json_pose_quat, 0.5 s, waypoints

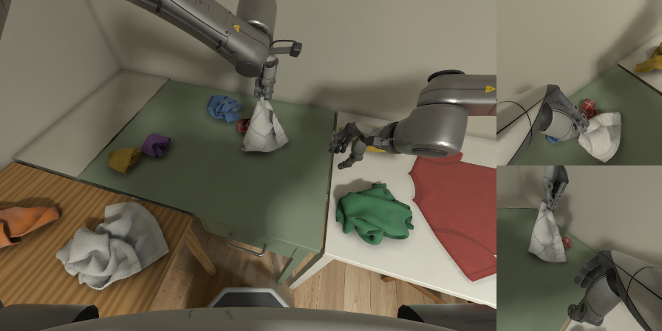R 499 -251 934, -2 26 -97, 100 5 0, 40, tips 14 23 134, 25 79 135, 6 79 135, -11 80 132. L 668 -53 1013, -14 4 -99, -96 26 14, 0, tips 19 -52 133, 27 -56 136, 4 -45 132, -11 -50 131. Base. Head 0 53. Camera 130 -3 1394, 59 0 -80, 0 -100 0
{"right": {"position": [0.499, -0.251, 0.934], "rotation": [0.095, -0.682, -0.720, -0.088], "gripper": 0.040, "thumb": [0.014, 0.023, 0.134], "index": [0.025, 0.079, 0.135], "middle": [0.006, 0.079, 0.135], "ring": [-0.011, 0.080, 0.132]}, "left": {"position": [0.668, -0.053, 1.013], "rotation": [0.043, 0.606, -0.793, -0.056], "gripper": 0.000, "thumb": [0.019, -0.052, 0.133], "index": [0.027, -0.056, 0.136], "middle": [0.004, -0.045, 0.132], "ring": [-0.011, -0.050, 0.131]}, "base": [0.000, 0.000, 0.000], "head": [0.000, 0.930]}

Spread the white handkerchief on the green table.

{"right": {"position": [0.499, -0.250, 0.934], "gripper": 0.039, "thumb": [0.014, 0.022, 0.134], "middle": [0.006, 0.078, 0.135], "ring": [-0.011, 0.079, 0.132]}, "left": {"position": [0.669, -0.052, 1.014], "thumb": [0.023, -0.085, 0.114], "index": [0.019, -0.031, 0.123], "middle": [0.005, -0.042, 0.129], "ring": [-0.011, -0.052, 0.131]}, "head": [0.001, 0.931]}
